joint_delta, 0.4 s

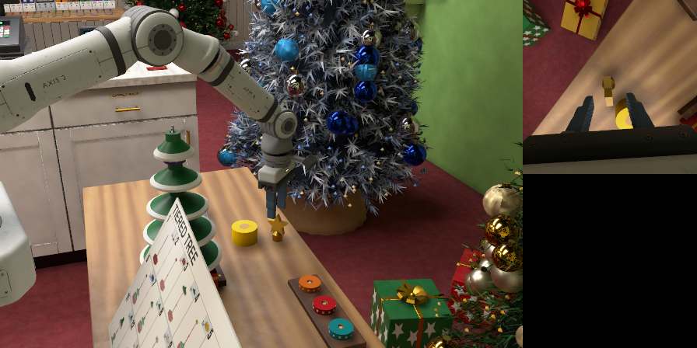R joints -4 68 64 0 47 -117, 742 48 809, 0 0 -100, -86 -51 0, 48. Torso joints 572. Camera 83 -911 1429, 49 77 -41, 84 -54 0

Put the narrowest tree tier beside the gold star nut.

R455352719370404647500
